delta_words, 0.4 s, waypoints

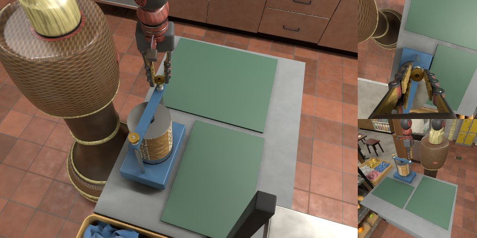R -58 641 559, 0 100 0, 100 0 -1, 28. Base. Camera 959, 0 84 54, 100 0 0

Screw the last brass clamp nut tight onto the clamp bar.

R down 5 away 1 ccw 25 close 28 B500500500
